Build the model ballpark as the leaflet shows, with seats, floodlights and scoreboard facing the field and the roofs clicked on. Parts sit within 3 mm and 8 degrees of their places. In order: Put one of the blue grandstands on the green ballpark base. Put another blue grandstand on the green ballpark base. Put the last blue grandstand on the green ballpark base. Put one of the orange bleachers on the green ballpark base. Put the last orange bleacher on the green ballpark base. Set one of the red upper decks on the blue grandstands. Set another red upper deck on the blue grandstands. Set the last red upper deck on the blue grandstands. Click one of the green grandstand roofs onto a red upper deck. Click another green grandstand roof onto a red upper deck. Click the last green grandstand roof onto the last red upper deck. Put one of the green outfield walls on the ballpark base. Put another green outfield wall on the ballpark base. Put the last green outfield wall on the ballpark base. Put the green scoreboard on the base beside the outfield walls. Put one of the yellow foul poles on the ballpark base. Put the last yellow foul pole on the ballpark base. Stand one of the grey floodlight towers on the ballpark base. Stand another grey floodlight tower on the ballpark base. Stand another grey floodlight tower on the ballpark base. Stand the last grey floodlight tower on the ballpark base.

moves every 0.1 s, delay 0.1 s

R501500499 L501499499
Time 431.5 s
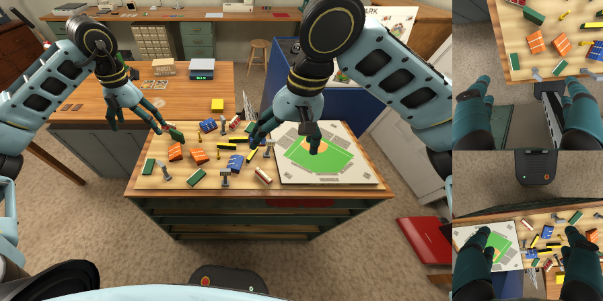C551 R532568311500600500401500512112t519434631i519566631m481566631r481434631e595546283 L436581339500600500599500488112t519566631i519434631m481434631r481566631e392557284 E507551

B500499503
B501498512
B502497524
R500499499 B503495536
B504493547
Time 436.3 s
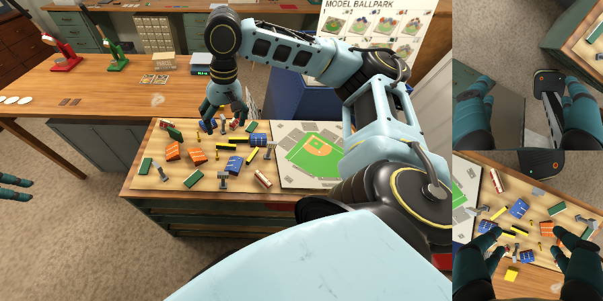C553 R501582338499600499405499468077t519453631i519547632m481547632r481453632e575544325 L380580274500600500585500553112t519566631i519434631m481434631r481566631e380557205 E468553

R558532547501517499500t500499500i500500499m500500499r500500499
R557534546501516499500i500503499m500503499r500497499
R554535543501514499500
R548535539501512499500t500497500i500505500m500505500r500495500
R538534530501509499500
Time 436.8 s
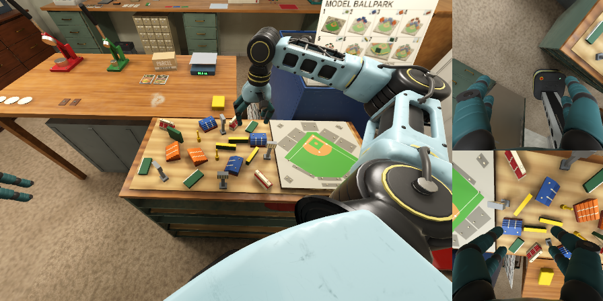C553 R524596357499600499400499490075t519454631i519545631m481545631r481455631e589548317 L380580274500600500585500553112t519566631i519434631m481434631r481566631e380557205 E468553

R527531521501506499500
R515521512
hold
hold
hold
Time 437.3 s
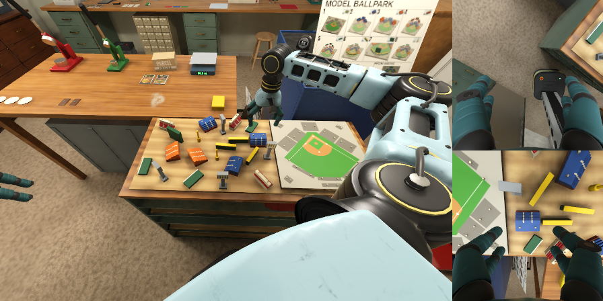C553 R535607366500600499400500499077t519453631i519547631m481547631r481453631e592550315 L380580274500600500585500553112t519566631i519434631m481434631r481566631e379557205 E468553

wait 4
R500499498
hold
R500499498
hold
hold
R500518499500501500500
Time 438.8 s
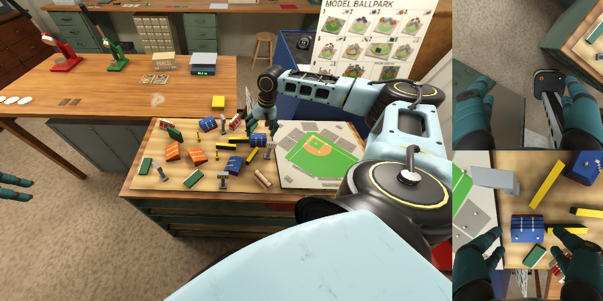C553 R535623366500600499400500500077t519453631i519547631m481547631r481453631e591553316 L380580274500600500585500553112t519566631i519434631m481434631r481566631e380557205 E468553

R500529499
R500520499
R500511499501500500500
hold
hold
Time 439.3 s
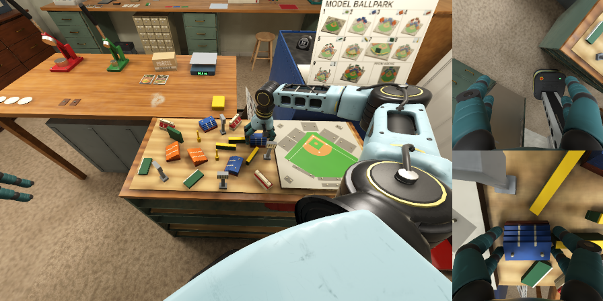C553 R535634366500600500400500500077t519453631i519547631m481547631r481453631e589556317 L380580274500600500585500553112t519566631i519434631m481434631r481566631e380557205 E468553

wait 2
Rt500510500i500495500m500495500r500505500
hold
Rt500505500i500495500m500495500r500505500
Rt500497500i500499500m500495500r500505500
Rm500499500r500505500
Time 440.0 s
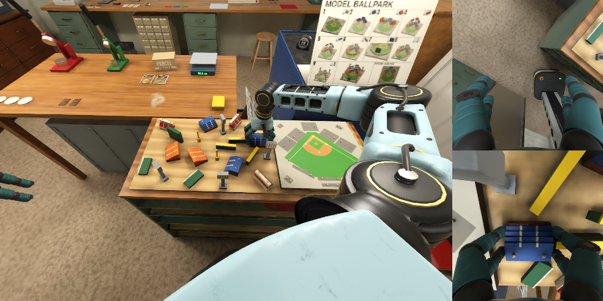C553 R535634366500600500400500500068t519460631i519544631m481544631r481457631e589556317 L380580274500600500585500553112t519566631i519434631m481434631r481566631e380557205 E468553

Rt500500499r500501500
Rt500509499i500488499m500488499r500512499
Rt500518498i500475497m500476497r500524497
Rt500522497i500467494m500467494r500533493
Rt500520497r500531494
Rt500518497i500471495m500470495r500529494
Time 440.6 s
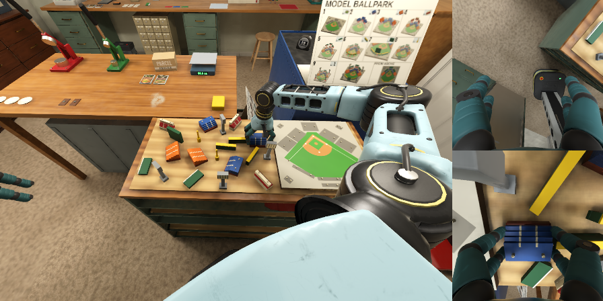C553 R535634366500600500400500500064t519461631i519542631m481541631r481461631e589556317 L380580274500600500585500553112t519566631i519434631m481434631r481566631e380557205 E468553

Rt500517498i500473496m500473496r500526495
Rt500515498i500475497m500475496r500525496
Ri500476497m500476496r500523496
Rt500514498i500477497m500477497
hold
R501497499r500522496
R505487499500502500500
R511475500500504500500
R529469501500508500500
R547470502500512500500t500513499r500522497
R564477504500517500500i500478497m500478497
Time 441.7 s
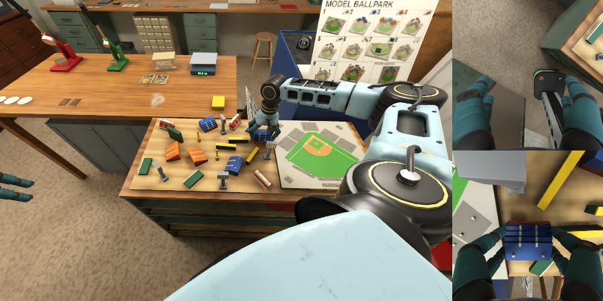C553 R540627366500600500400500506064t519461631i519542631m481541631r481461631e592554315 L380580274500600500585500553112t519566631i519434631m481434631r481566631e380557205 E468553

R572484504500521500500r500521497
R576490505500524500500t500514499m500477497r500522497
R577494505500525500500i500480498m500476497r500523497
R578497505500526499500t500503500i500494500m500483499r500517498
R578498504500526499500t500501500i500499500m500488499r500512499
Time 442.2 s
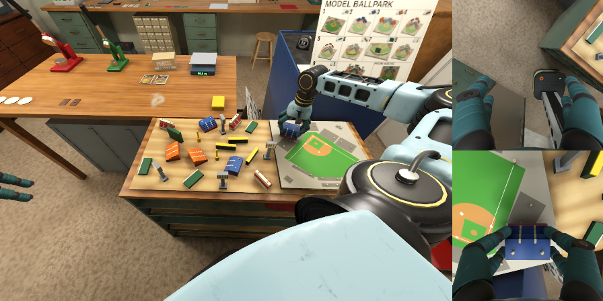C553 R570622369499600500407499536048t519468631i519532631m481540631r481460631e603549303 L380580275500600500585500553112t519566631i519434631m481434631r481566631e379557205 E468553

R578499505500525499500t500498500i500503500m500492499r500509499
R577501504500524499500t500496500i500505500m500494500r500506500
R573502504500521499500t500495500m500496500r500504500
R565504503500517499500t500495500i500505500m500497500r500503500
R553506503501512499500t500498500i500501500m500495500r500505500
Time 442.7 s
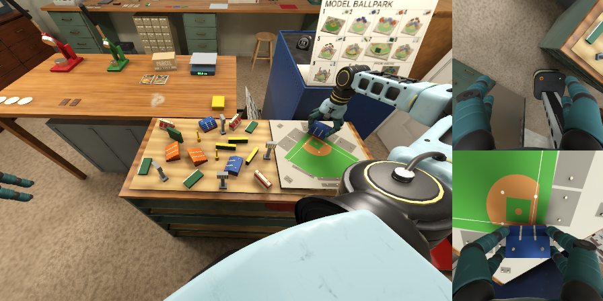C553 R601622371500600499424500565056t519464631i519536631m481542631r481459631e606547298 L380580275500600500585500553112t519566631i519434631m481434631r481566631e379557205 E468553

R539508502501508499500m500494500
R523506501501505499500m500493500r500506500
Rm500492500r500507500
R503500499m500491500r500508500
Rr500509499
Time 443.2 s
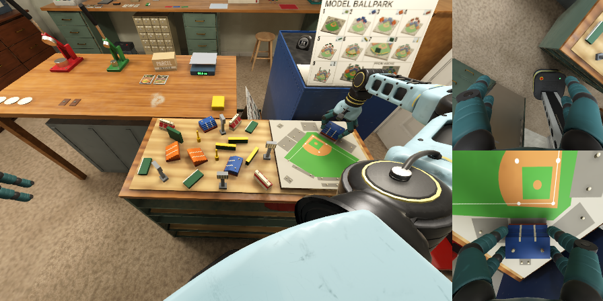C553 R614625372500600500431500573059t519463631i519537631m481541631r481459631e605548299 L380580275500600500585500553112t519566631i519434631m481434631r481566631e379557205 E468553

Rm500490499
R500499499500500500500t500490501i500509500m500490500r500511500
Ri500511500m500489500
Ri500511499
hold
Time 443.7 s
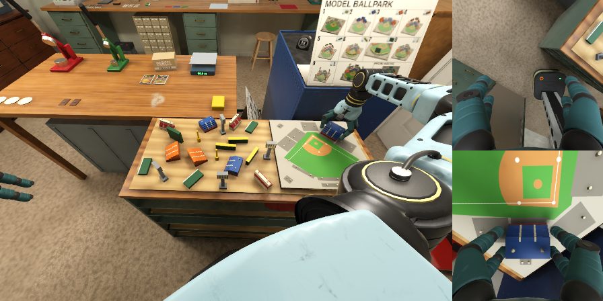C553 R615625372500600500432500573076t519453632i519546631m481541631r481459631e605548299 L380580275500600500585500553112t519566631i519434631m481434631r481566631e379557205 E468553

Ri500501500r500511499
hold
hold
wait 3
R498500498
R497501498
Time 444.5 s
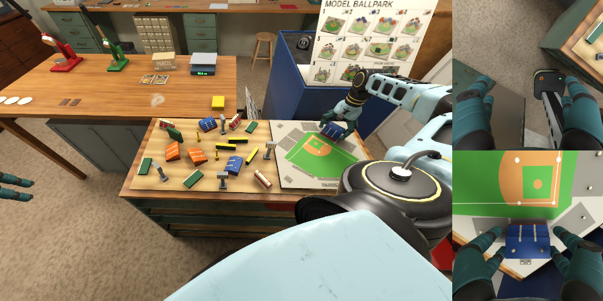C553 R615625372500600500431500573078t519453632i519547631m481541632r481459631e605548299 L380580275500600500585500553112t519566631i519434631m481434631r481566631e379557205 E468553

R497503498
R498503499
R498503499
R499503499
R500504499
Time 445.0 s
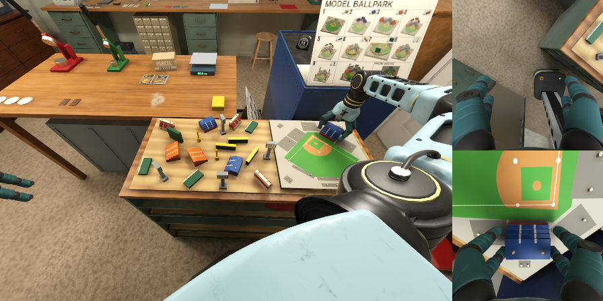C553 R614626372500600500431500573078t519453632i519547631m481541632r481460631e605548300 L380580275500600500585500553112t519566631i519434631m481434631r481566631e379557205 E468553

R500504499
R500504499
R500503499
R500503499
R500502499
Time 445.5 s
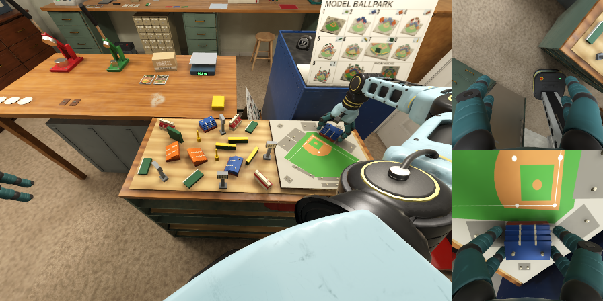C553 R614628372500600500431500573078t519453632i519547631m481541632r481460631e605549300 L380580275500600500585500553112t519566631i519434631m481434631r481566631e379557205 E468553

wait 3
Ri500499500m500492500r500508500
Rm500497500r500503500
Rt500499500i500501500m500501500r500499500
Rt500496500i500504500m500503500r500497500
Rt500499500m500503500r500497500
hold
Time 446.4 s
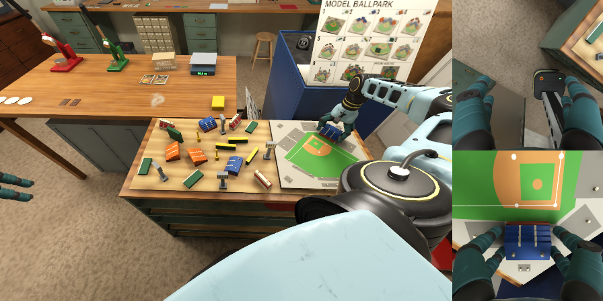C553 R614629372500600500431500573082t519451632i519548631m481543632r481457631e605549300 L380580275500600500585500553112t519566631i519434631m481434631r481566631e379557205 E468553

Rm500506500r500494500
Rt500500499r500494500
Rt500499500
hold
Rr500498500
hold
Rm500501499
hold
R500498499
R500497499
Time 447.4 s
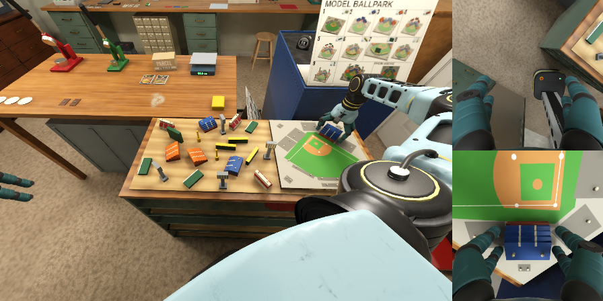C553 R614629372500600500431500573084t519450632i519550631m481550631r481450631e605549300 L380580275500600500585500553112t519566631i519434631m481434631r481566631e379557205 E468553

R500496499
R499488498
R497475499
R488461500501501500500
R474450502501501501500
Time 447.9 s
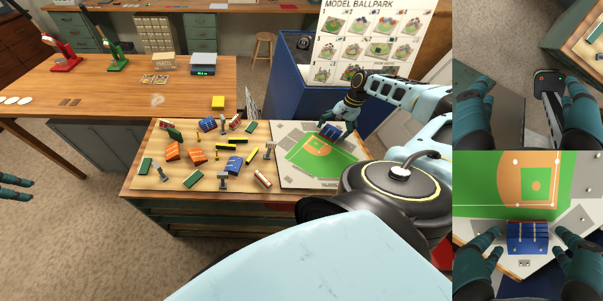C553 R613622372500600500432500573084t519450632i519550631m481550631r481450631e606547298 L380580275500600500585500553112t519566631i519434631m481434631r481566631e379557205 E468553

R458447504501502501500
R444451505501502501500
R433459507501502501500
R426467507501502501500
R421474508501503502500
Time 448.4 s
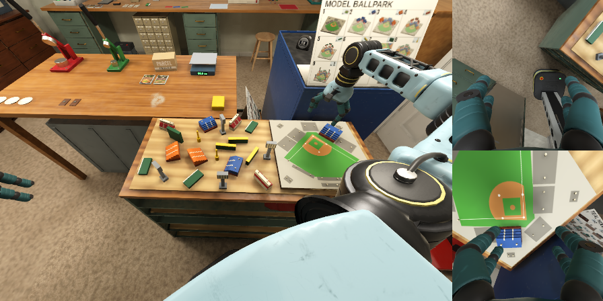C553 R593605375499600502433498575084t519450632i519550631m481550631r481450631e606546298 L380580275500600500585500553112t519566631i519434631m481434631r481566631e379557205 E468553

R420479508501503502500
R419484508502503502500
R419487508502503502500
R418490508502503502500
R418492508502503503500e465506534
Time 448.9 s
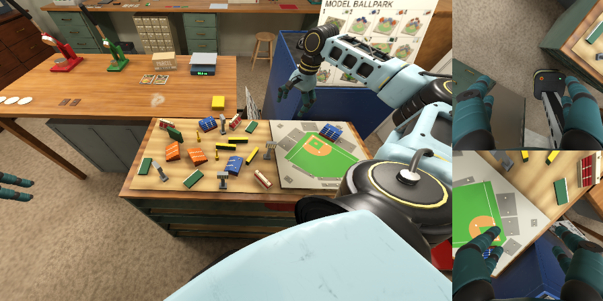C553 R560598379498600504437496577084t519450632i519550631m481550631r481450631e599549308 L380580275500600500585500553112t519566631i519434631m481434631r481566631e379557205 E468553

R418494508502503502500
R418495508502503502500
R418496508503503502500
R418498508503503502500
R418498508
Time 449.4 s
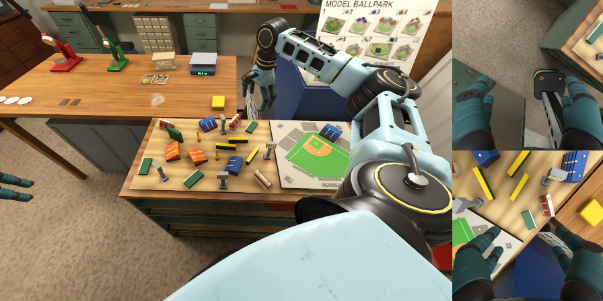C553 R526596383496600506441492580084t519450632i519550631m481550631r481450631e582551322 L380580274500600500585500553112t519566631i519434631m481434631r481566631e380557205 E468553

R418499508502502502500
R418501508502502502500e431499516
R418504507503502502500e427497511
R425515507503502501500e428500504
R436530506e433508498
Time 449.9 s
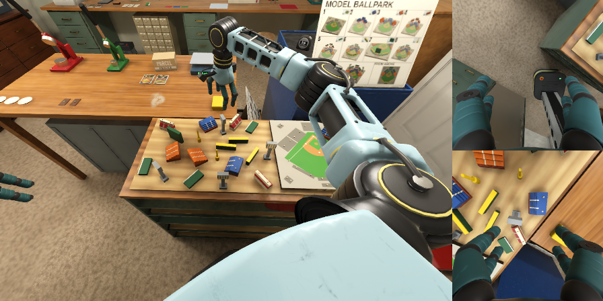C553 R489597387494599508444490582084t519450632i519551631m481550631r481450631e549552331 L380580274500600500585500553112t519566631i519434631m481434631r481566631e380557204 E468553

R454546504502501501500e448515495
R475558502e469521494
R491560501
R500554500
R502540500
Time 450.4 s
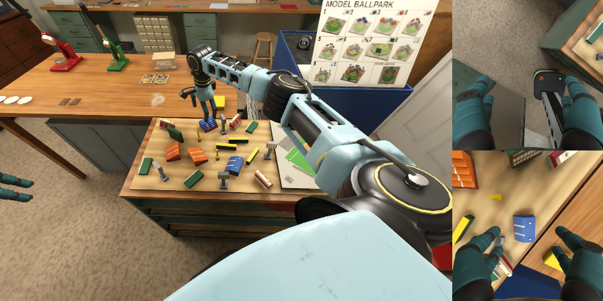C553 R477616388494599509445489583084t519450632i519551631m481550631r481450631e536557329 L380580274500600500585500553112t519566631i519434631m481434631r481566631e380557204 E468553

R503524499
hold
R502503499
hold
hold
hold
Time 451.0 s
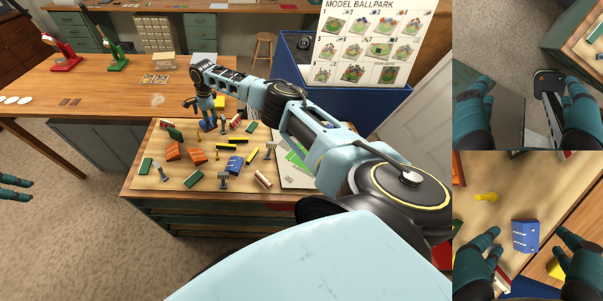C553 R477624389493599510445488582084t519450632i519551631m481550631r481450631e535562328 L380580274500600500585500553112t519566631i519434631m481434631r481566631e380557204 E468553

hold
R502499499
R503499499
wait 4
R502509498t499503499i500494500m500494500r500504499
R503518499
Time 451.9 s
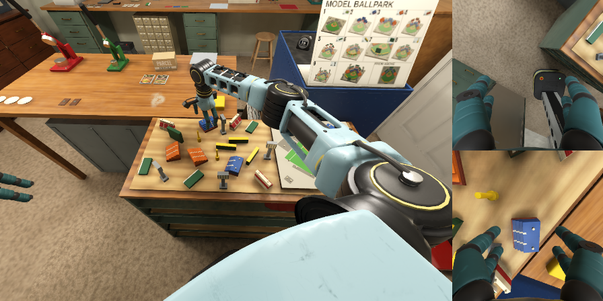C553 R478624389493599510445488582084t519450632i519551631m481550631r481450631e535562329 L380580274500600500585500553112t519566631i519434631m481434631r481566631e380557205 E468553

R503524499t500504499i500494500m500494500r500504499
R502524499t500505500i500494500m500494500r500506500
R501520498t500506500i500494500m500494500r500506500
R501515498t500506500i500494500m500494500r500506500
Rt500506500i500494500m500495500r500506500
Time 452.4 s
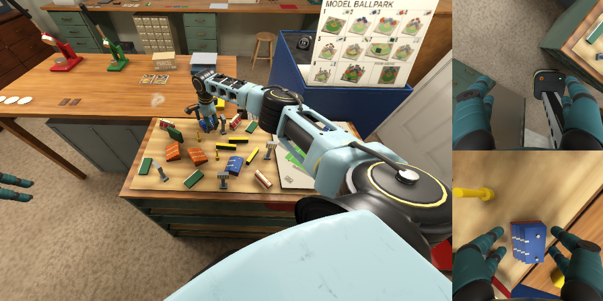C553 R478633389493599510444488582068t518458631i519542631m481541631r481458631e533566327 L380580274500600500585500553112t519566631i519434631m481434631r481566631e380557204 E468553

R501503499t500506500i500494500m500495500r500506500
R501501499t500505500i500495500m500495500r500505500
Rt500505500i500495500m500495500r500505500
Rt500505500i500495500m500495500r500505500
Rt500500501i500500501m500500501r500505500
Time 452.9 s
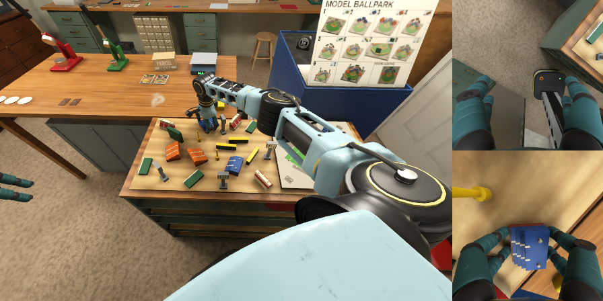C553 R478635389493599510444488582054t518465631i519535631m481535631r481465631e532566327 L380580274500600500585500553112t519566631i519434631m481434631r481566631e380557205 E468553

Rt500502500i500496500m500496500r500503500
Rt500507499i500489499m500489499r500509499
Rt500511498i500482497m500482497r500515498
Rt500512498i500482496m500481496r500517497
Rt500511498m500482496
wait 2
R501485498i500483497m500483497
R501469498
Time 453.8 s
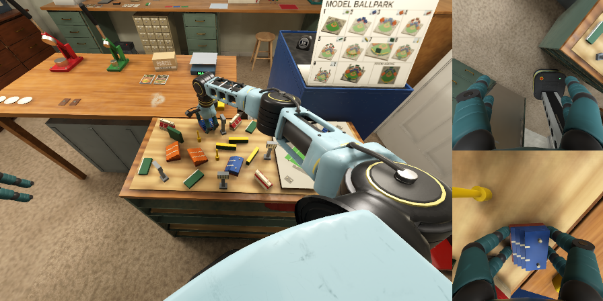C553 R478635389493599510444488582051t518466631i519534631m481534631r481466631e532566327 L380580274500600500585500553112t519566631i519434631m481434631r481566631e380557205 E468553

R501449499
R503435499
R510428499500502500500e517469507
R521429498500503500500
R541443497500506500500
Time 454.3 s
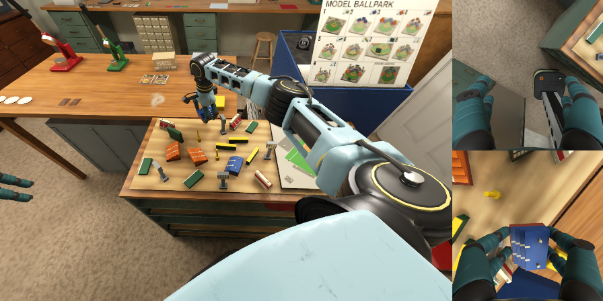C553 R479616389493599511445487582051t518466631i519534631m481533631r481466631e538559329 L380580274500600500585500553112t519566631i519434631m481434631r481566631e380557204 E468553

R560460497499508500500
R574477497499509500500
R581488498499510500500
R582495497499511500500
R583498497499512499500
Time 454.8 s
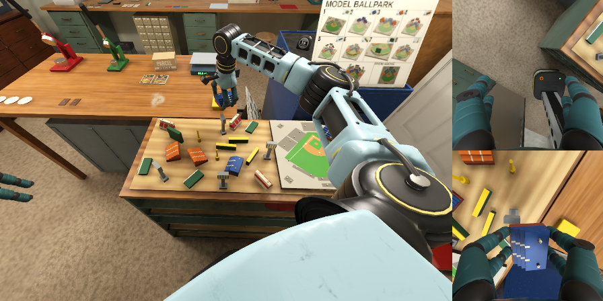C553 R505599388494599512455487588051t518466631i519534631m481533631r481466631e566554328 L380580274500600500585500553112t519566631i519434631m481434631r481566631e380557204 E468553

R582500496499513499500
R582501496499513499500
R582503497499514500500
R583505497499514500500
R582506497500514500500
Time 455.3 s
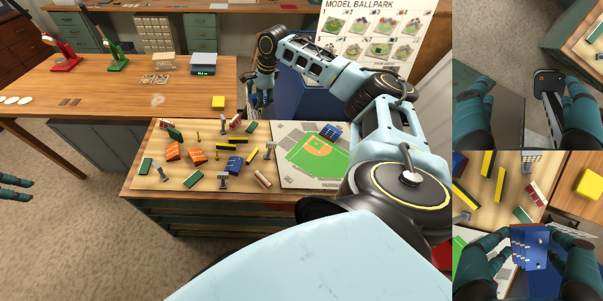C553 R538600387496599512472487595051t518466631i519534631m481533631r481466631e588553318 L380580274500600500585500553112t519566631i519434631m481434631r481566631e380557205 E468553

R581508496500513499500
R580512496500513499500
R579516496500512499500
R577522497500511499500
R573528497500510499500
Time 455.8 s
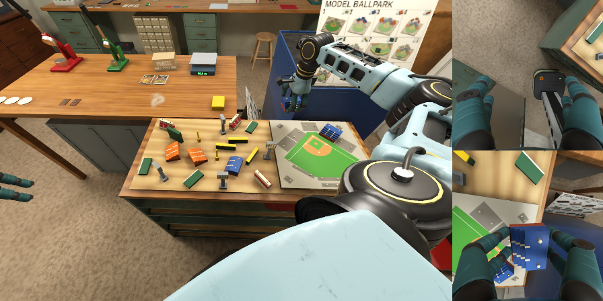C553 R568605387498599512489487599051t518466631i519534631m481533631r481466631e598550309 L380580274500600500585500553112t519566631i519434631m481434631r481566631e379557205 E468553

R563535497500509499500
R550540497500508500500
R534540497500506499500
R520535498501504499500
R509523498
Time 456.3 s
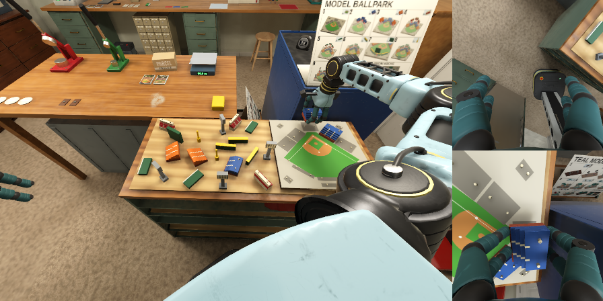C553 R593620386500599512501488599051t518466631i519534631m481533631r481466631e602550305 L380580275500600500585500553112t519566631i519434631m481434631r481566631e379557205 E468553

R503512498
hold
hold
hold
hold
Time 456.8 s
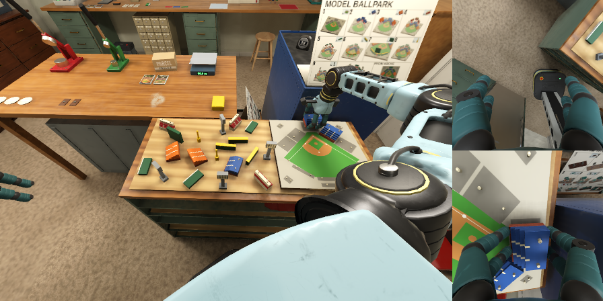C553 R595626386501599513503487599051t518466631i519534631m481533631r481466631e601551305 L380580275500600500585500553112t519566631i519434631m481434631r481566631e379557205 E468553

hold
R498498499
R497498499
hold
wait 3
R500503499499501500500
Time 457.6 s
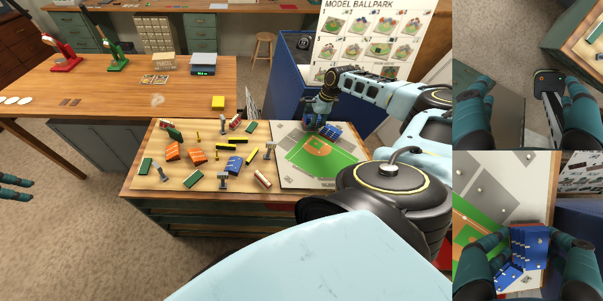C553 R594626386501599513503487599051t518466631i519534631m481533631r481466631e601551305 L380580275500600500585500553112t519566631i519434631m481434631r481566631e379557205 E468553

R500507499498500499500
R500509499498500499500
R500508499
R500508498
R500507498
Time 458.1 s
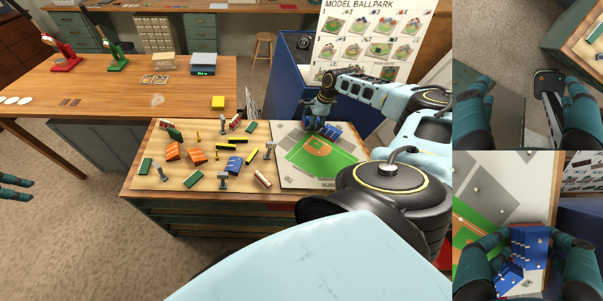C553 R594629386501599510503490599051t518466631i519534631m481533631r481466631e600552307 L380580275500600500585500553112t519566631i519434631m481434631r481566631e379557205 E468553

hold
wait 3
Rt500505500i500491499m500491499r500508499
R499497499t500499500i500499500m500499500r500499500
R499496499t500498500i500502500m500502500r500498500
R499493498t500496500i500504500m500504500r500496500
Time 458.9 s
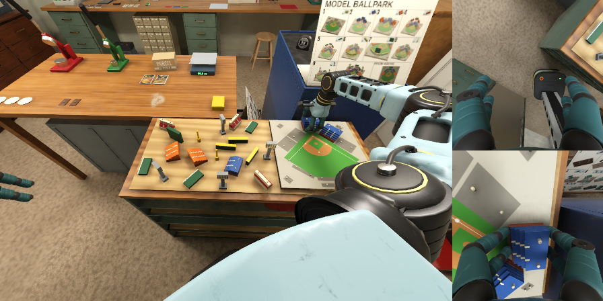C553 R594630386501599510503489599052t518466631i519534631m481534631r481465631e600553307 L380580275500600500585500553112t519566631i519434631m481434631r481566631e379557205 E468553

R498481497500498500500t500492500i500509500m500509500r500492500
R493468494500496500500t500492500i500509500m500509500r500492500
R479458486499491500500t500495500i500506500m500506500r500494500
R463454476499486500500r500498500
R448459467498481500500
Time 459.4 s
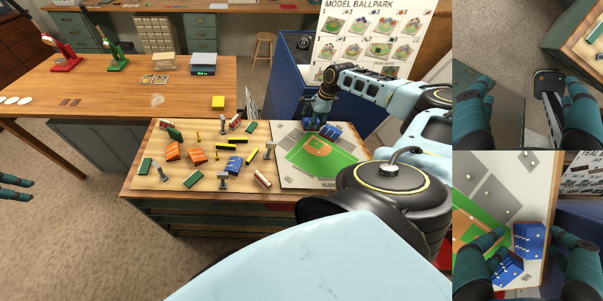C553 R592622384501599510499490599070t518457631i519543631m481543631r481457631e602550304 L380580275500600500585500553112t519566631i519434631m481434631r481566631e379557205 E468553

R438467461497478500500
R432475458497475500500
R430482456497473500500
R429487455497471500500
R428491455496470500500
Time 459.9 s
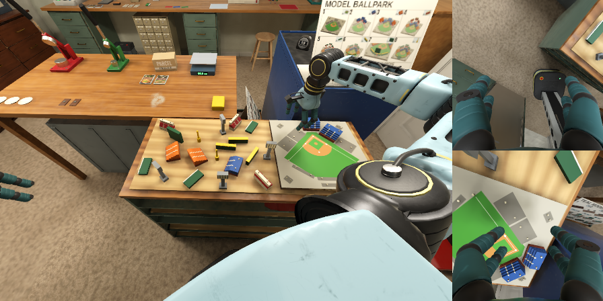C553 R567609370499600508468492594070t518457631i519543631m481543631r481457631e606545299 L380580275500600500585500553112t519566631i519434631m481434631r481566631e379557205 E468553

R428494454496469500500
R428496455497469500500
R428498454497469499500
R428499454497470499500
R428505455497472499500e464523536
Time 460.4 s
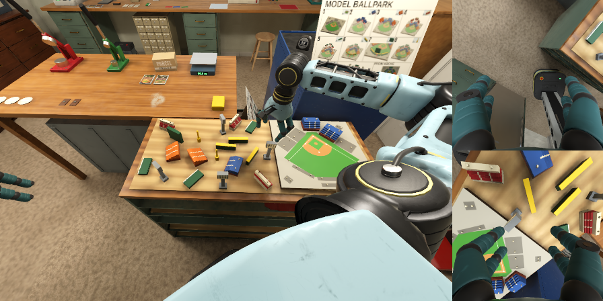C553 R538606352498600504431496572070t518457631i519543631m481543631r481457631e601549305 L380580275500600500585500553112t519566631i519434631m481434631r481566631e379557205 E468553

R431512457498474499500e458523536
R441526463498477499500
R454539469499481499500
R470544479499485500500
R484542488499490500500
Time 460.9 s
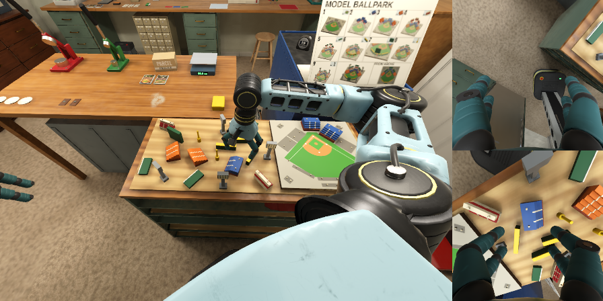C553 R510616335501600501409500542070t518457631i519543631m481543631r481457631e584561320 L380580275500600500585500553112t519566631i519434631m481434631r481566631e380557205 E468553

R494529494500494501500
hold
hold
hold
hold
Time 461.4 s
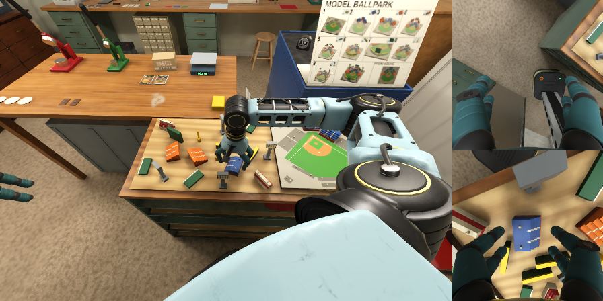C553 R507625333500600500406500535070t518457631i519543631m481543631r481457631e583563320 L380580274500600500585500553112t519566631i519434631m481434631r481566631e380557205 E468553

hold
hold
R501500500
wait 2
R501500499
hold
R501500499
hold
R501501500r500501500
R500509500t500504500i500494500m500494500r500506500
R500518500t500503500i500497500m500497500r500503500
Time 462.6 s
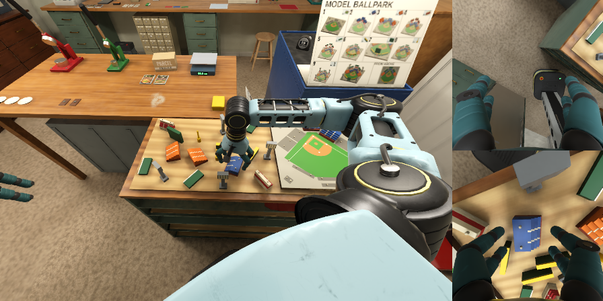C553 R508625333500600500406500535070t518457631i519543631m481543631r481457631e583563320 L380580275500600500585500553112t519566631i519434631m481434631r481566631e380557205 E468553

R500524500t500505500i500493500m500493500r500507500
R500525500t500501500i500500499m500500499r500499500
R501521499500500500500i500501500m500501500r500499500
R501515499t500499500i500502500m500502500
R501509499
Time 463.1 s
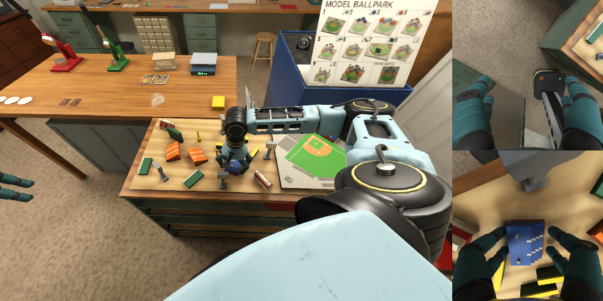C553 R507635333500600500406500535063t518460631i519540631m481540631r481460631e582566319 L380580275500600500585500553112t519566631i519434631m481434631r481566631e380557205 E468553

hold
hold
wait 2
Rt500505500i500490500m500490500r500505500
hold
Rt500505500i500495500m500495500r500505500
